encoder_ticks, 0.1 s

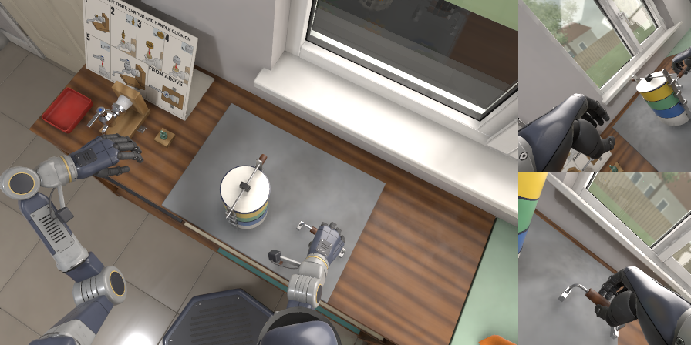R joints 18 -36 8 120 -18 -32 28, 314 -375 86, 24 -20 -95, 73 -61 31, 15, tips 16 32 125, 21 62 126, 4 62 125, -13 59 122, -28 59 109. L joints -4 39 19 90 52 -102 -55, 531 84 306, 17 -42 -89, -35 82 -45, 29, tips 15 -25 124, 21 -69 126, 4 -69 125, -12 -70 121, -27 -71 109. Torso joints 670. Base. Camera 155 -157 1175, 33 -7 -94, -17 -99 1
2257,1640,2144,3408,1847,1690,2362,15,16,32,125,21,62,126,4,62,125,-13,59,122,-28,59,109,1998,2491,2261,3072,2643,883,1422,29,15,-25,124,21,-69,126,4,-69,125,-12,-70,121,-27,-71,109,670,0,0,2048

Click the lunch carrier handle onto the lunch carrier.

2244,1638,2154,3448,1866,1651,2348,1,16,50,119,21,52,123,4,59,124,-13,56,120,-28,59,109,1998,2491,2261,3072,2643,883,1422,29,15,-25,124,21,-69,126,4,-69,125,-12,-69,121,-27,-71,109,670,0,0,2048
